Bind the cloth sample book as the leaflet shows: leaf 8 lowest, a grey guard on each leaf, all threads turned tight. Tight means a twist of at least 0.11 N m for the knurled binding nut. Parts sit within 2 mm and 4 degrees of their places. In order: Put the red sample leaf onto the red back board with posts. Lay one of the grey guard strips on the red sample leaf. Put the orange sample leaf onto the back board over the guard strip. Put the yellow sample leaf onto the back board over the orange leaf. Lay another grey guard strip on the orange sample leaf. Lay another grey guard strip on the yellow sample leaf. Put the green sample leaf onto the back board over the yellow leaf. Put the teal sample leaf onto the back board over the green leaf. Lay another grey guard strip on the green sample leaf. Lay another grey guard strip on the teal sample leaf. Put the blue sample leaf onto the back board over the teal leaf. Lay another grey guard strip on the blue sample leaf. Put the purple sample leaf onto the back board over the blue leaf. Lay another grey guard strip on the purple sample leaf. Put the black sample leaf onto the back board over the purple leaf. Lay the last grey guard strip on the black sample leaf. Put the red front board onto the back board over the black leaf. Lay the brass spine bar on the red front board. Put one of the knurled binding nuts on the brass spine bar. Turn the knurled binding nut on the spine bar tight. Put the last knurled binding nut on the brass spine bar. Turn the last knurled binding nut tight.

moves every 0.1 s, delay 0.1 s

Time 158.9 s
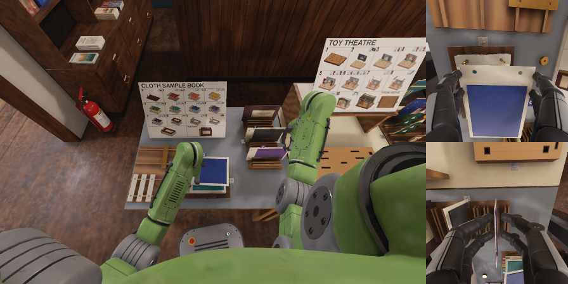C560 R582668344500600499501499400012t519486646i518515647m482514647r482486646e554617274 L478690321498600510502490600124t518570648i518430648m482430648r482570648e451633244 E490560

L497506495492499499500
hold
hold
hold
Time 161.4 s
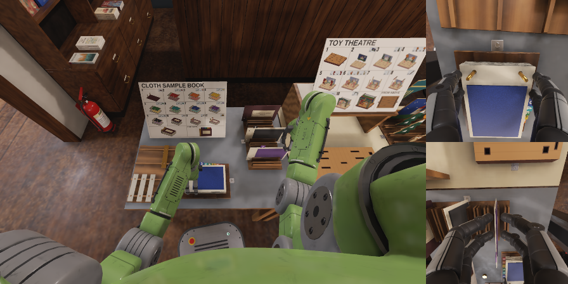C560 R582668344500600500501500400012t519486646i518515647m482514647r482486646e554617274 L476701318498600500500500600125t518571648i518430648m482430648r482571648e451634245 E490560

Lt500486504i500521505m500522505r500478505
L500499499t500499500i500500501m500500501r500500501
Lt500501500i500499500m500499500r500501500
Lt500502500i500499500m500499500r500501500
L499498499t500502500i500499499m500499499r500501499
L499496499t500502500i500498499m500498499r500502499
L500487499t500507497i500493496m500493496r500508496
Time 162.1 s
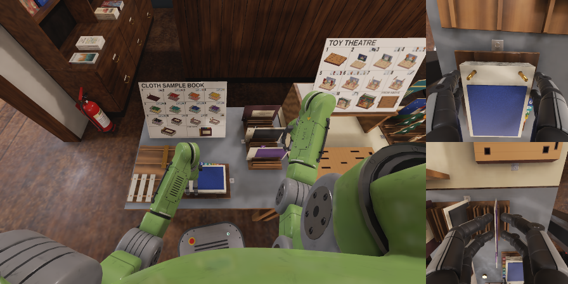C560 R582668344500600500501500400012t519486646i518515647m482514647r482486646e554617274 L476700318498600500500500600126t518574647i518427647m482427647r482573647e451634245 E490560

L500480499t500506496r500507496
L500484499i500494497
Lt500502498m500497498
hold
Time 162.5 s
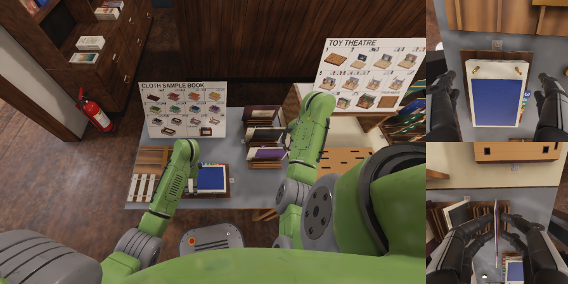C560 R582668344500600500501500400012t519486646i518515647m482514647r482486646e554617274 L476695318498600500500500600126t518580643i518420643m482421644r482580643e451633245 E490560

hold
L499493499500506500500t500493503i500504502m500502501r500498501
L497486499500513500500t500487504i500509504m500508504r500493504
L492485500500521500500i500513503m500511504r500489504
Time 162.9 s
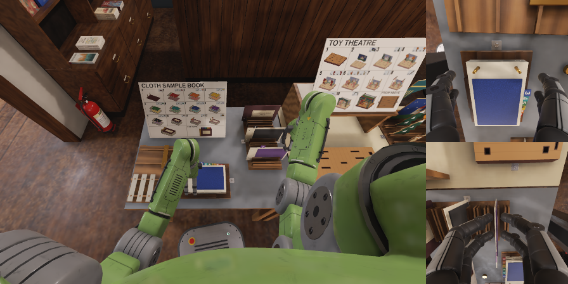C560 R582668344500600500501500400012t519486646i518515647m482514647r482486646e554617274 L476692318498600500508500600126t518574646i518423645m482422644r482578644e451632245 E490560

L486488501500527500500i500511501m500510502r500489502
L481493502499530500500i500511500m500510501r500489501
L477497503499530500500t500499500i500511500m500512500r500488500
L476500503500530500500t500497500i500512500m500512500r500488500
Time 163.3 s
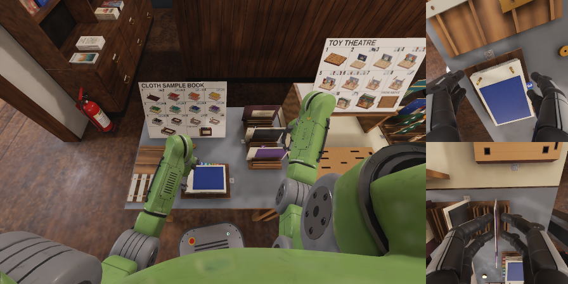C560 R582668344500600500501500400012t519486646i518515647m482514647r482486646e554617274 L469689319499600500547501588113t518567647i518439647m482437647r482563647e450630245 E490560

L476500503500530500500t500491500i500512500m500511500r500489500
L476500503500530500500t500490500i500512500m500512500r500489500
L476500502500530500500t500491500i500512500m500512500r500489500
L473501500500528500500t500492500i500512500m500512500r500489500
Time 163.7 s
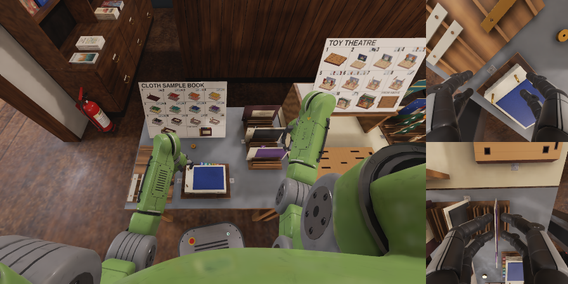C560 R582668344500600500501500400012t519486646i518515647m482514647r482486646e554617274 L459689321500600500579500561087t518556647i518453647m482451647r482549647e449629244 E490560

L468503498500525500500t500492500i500512500m500512500r500488500
L461507493500520500500t500491500i500512500m500512500r500488500
L455509489500517500500t500490500i500512500m500512500r500488500
L451511487500515501500t500490500i500512500m500512500r500488500
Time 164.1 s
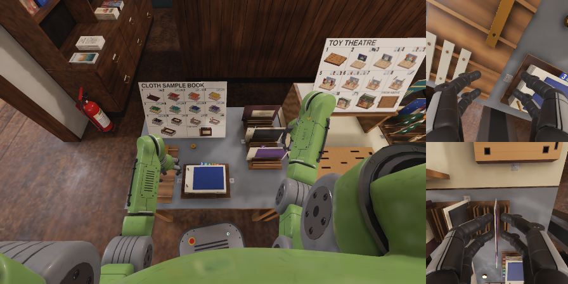C560 R582668344500600500501500400012t519486646i518515647m482514647r482486646e554617274 L444692319501600500594499534062t518546647i518468647m482465647r482535647e448628242 E490560

L450512486500514501500t500491500i500506500m500512500r500488500
L450512486500513501500t500489500i500505500m500505500r500494500
L450512486500513501500t500488500i500504500m500505500r500495500
L450512486500514501500t500487500r500497500
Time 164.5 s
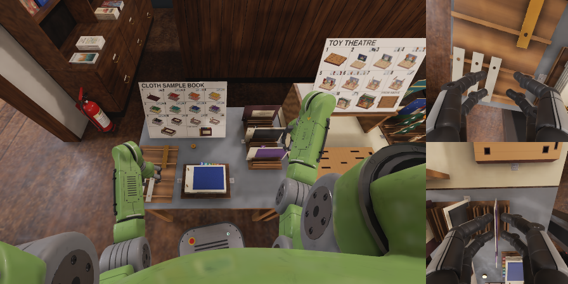C560 R582668344500600500501500400012t519486646i518515647m482514647r482486646e554617274 L423697314501600500599499516041t518532647i518476647m482475647r482525647e447628241 E490560

L451511486500514501500t500496499i500506499m500507499r500493499
L459509489500511501500t500489496i500517494m500518494r500482494
L470506492500508501500t500496499i500503499m500503499r500496499
L484503496t500490498i500509497m500509497r500491497
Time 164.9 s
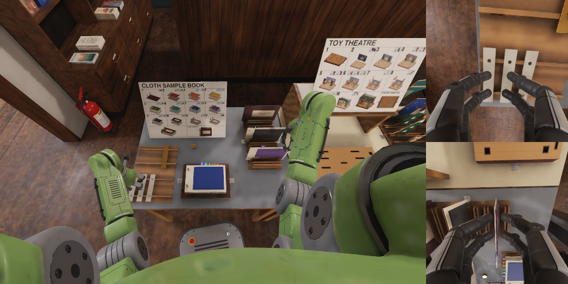C560 R582668344500600500501500400012t519486646i518515647m482514647r482486646e554617274 L407701309501600500600499499018t518520645i518487643m482487644r482513644e445629243 E490560

L495501497t500502502i500490503m500490503r500510503
L500500499500500501500
L500499499
R500500499 L500500499
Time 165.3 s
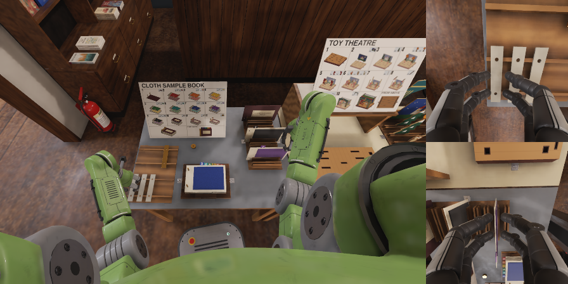C560 R582668344500600500501500400012t519486646i518515647m482514647r482486646e554617274 L405701309500600500600500498028t518522647i518479646m482479646r482521646e444629243 E490560

R500504499 L499503500
R500509499 L500506501
R500515499501501500500 L499509501500501500500
R500518499 L500511500
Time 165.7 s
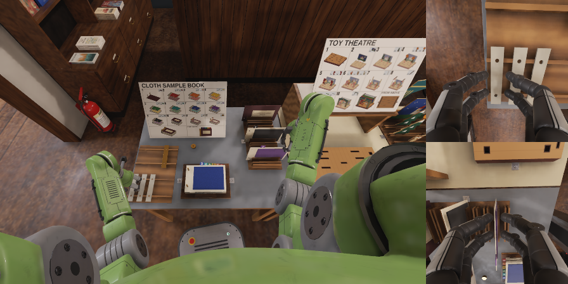C560 R582672345500600500500500400012t519486646i518515647m482514647r482486646e554619274 L405703310500600500600500498029t518522647i518477646m482478647r482522647e444629244 E490560

R500518499500501500500 L499511499
R499515499 L498508499
R500511499 L497505499
R500508499 L498503499
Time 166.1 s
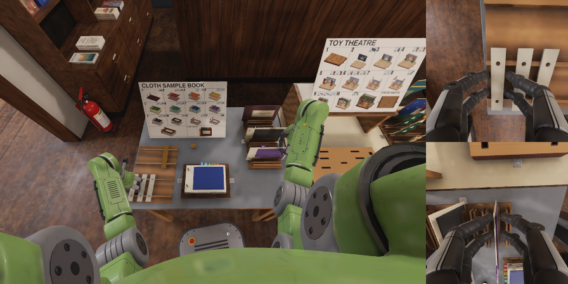C560 R582679344500600499499499400012t519486646i518515647m482514647r482486646e554621273 L404707309500600500600500497029t518522647i518477646m482478647r482522647e444630244 E490560

hold
hold
hold
Rt500502500i500497500m500497500r500502500 Lt500497500i500502500m500503500r500497500
Rt500504500i500495500m500495500r500504500 L500500499t500495500i500504500m500505500r500495500
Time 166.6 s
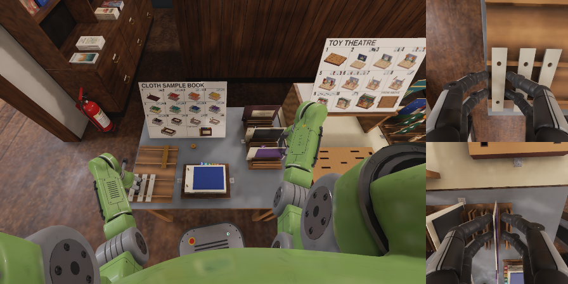C560 R582680345500600500499500400012t519486646i518514647m482513647r482486646e554622273 L404707310500600500600500497029t518522647i518478646m482478647r482522647e443630245 E490560

Ri500495500m500495500r500504500 Lt500495500
Rt500504500i500495500m500495500r500504500 Lt500495500i500504500m500505500r500495500
Rt500504500i500495500m500495500r500504500 Lt500499500i500501500m500501500r500499500
R500498499t500499500i500495500m500499500r500504500 L500499499t500495498i500507498m500508498r500492498
